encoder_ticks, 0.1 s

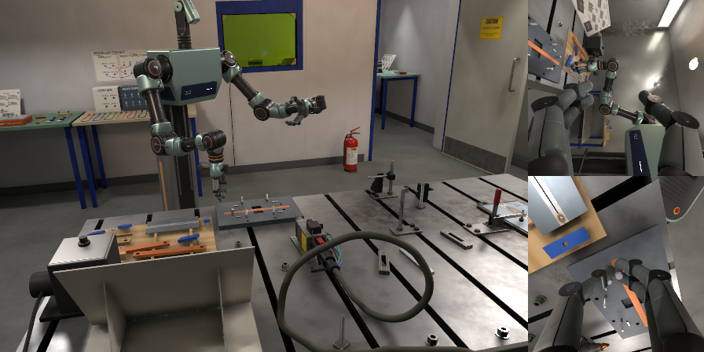R joints 14 7 92 9 -107 -117, 487 -269 101, -1 3 -100, -46 89 4, 0, tips 0 -9 145, 12 7 146, -12 8 147. L joints 30 19 74 107 -99 100, 547 144 370, -6 -100 -4, -7 -4 100, 64, tips 0 41 146, 12 -40 147, -12 -40 147. Torso joints 848. Base. Camera 1552 -1293 707, -59 73 -34, 78 62 -4
2208,2124,3099,2148,831,722,0,0,-9,145,12,7,146,-12,8,147,2389,2260,2889,3261,920,3190,64,0,41,146,12,-40,147,-12,-40,147,848,0,0,2048

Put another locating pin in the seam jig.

2223,2049,3042,2070,871,700,0,0,-5,144,12,4,145,-12,3,145,2389,2260,2890,3261,920,3190,64,0,41,145,12,-40,147,-12,-40,147,848,0,0,2048
